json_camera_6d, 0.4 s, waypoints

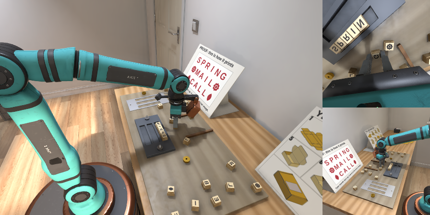R 70 74 844, 2 81 58, 11 -58 80, 27. Camera 1419, -2 -81 -58
{"arm": {"position": [0.070, 0.074, 0.844], "rotation": [-0.994, -0.043, 0.102, 0.108, -0.584, 0.805], "gripper": 0.027}}

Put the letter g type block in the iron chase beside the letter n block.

{"arm": {"position": [0.070, 0.072, 0.843], "rotation": [-0.994, -0.045, 0.101, 0.108, -0.583, 0.806], "gripper": 0.013}}
